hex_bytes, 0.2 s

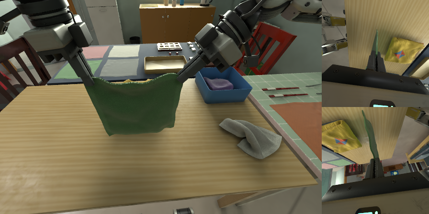R 54 181 285, -67 74 -6, 8 0 -100, 3. L -175 178 268, 10 99 0, -8 0 100, 3. Base. Head -6 46. Camera 1234, 0 72 70, 100 0 0

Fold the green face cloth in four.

835802828800800800FFF80E7FA840800800800FFF800800800800800
